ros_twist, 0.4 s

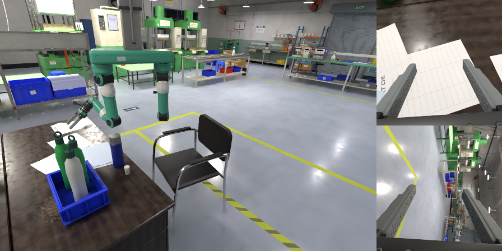R 394 -307 941, 94 -25 -22, 17 -19 97, 80. L 83 482 830, -23 73 -64, 95 30 1, 80. Base. Camera -1415 154 1474, 84 -34 -43, -36 -93 4

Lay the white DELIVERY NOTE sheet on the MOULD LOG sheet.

right_twist: {linear: {x: 0.000, y: 0.000, z: 0.000}, angular: {x: 0.00, y: 0.00, z: 0.00}}
right_gripper: {position: 0.080}
left_twist: {linear: {x: -0.150, y: 0.017, z: -0.026}, angular: {x: 0.01, y: -0.01, z: 0.69}}
left_gripper: {position: 0.080}
cmd_vel: {linear: {x: 0.000, y: 0.000}, angular: {z: 0.000}}
